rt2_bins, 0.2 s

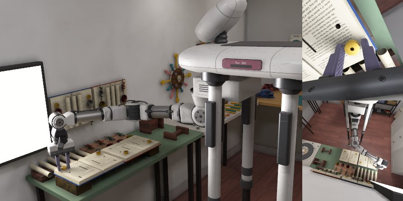R 742 410 86, 0 0 -100, 34 94 0, 31. Base. Camera -456 1153 723, 64 -73 -25, -76 -65 -5

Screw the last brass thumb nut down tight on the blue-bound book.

0 128 127 128 128 128 214 184 128 128 128
